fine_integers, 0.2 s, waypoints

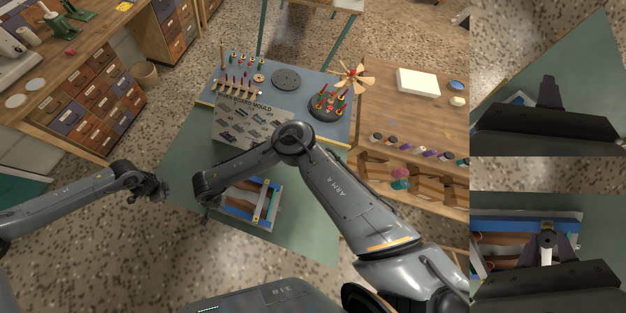R 320 55 941, 0 1 -100, 34 94 1, 34. L 408 283 953, 0 0 -100, 99 17 0, 0. Base. Head -12 67. Camera 217 -12 1706, 38 -8 -92, -20 -98 0
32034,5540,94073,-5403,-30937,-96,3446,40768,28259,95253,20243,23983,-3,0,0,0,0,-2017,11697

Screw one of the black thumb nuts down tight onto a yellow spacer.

32112,5422,93173,-5417,-30934,-100,0,40766,28268,95253,20241,23986,-2,8,1,6,-1,-2025,11696
